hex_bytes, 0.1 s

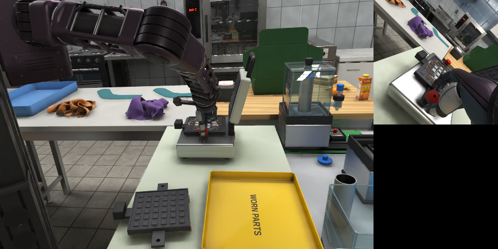R 28 375 835, 0 100 0, 9 0 100, 34, tips 12 16 105, 20 62 106, 5 63 105, -8 34 56, -18 33 50. Base. Camera 1335, -3 39 92, 100 7 0

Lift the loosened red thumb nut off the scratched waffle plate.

800800800800800800AA18078437FE7FB7B18027FF7BF80A800800800800800800800800800
